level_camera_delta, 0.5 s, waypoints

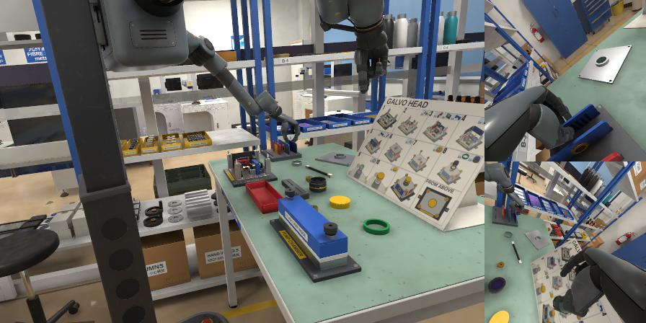R 321 56 808, -1 100 -1, 59 1 81, 23, tips 17 19 124, 26 73 125, 6 44 75, -13 40 67. L 199 311 1371, -1 100 0, -97 -1 -23, 12, tips 17 -33 123, 25 -60 125, 6 -61 124, -13 -40 66. Base. Camera 377, -2 28 96, 100 8 0

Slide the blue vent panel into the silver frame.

R500500500500500500499t500500500i500500500m500500499r500500500 L500500500500500500488t500496500i500507500m500510500r500500499
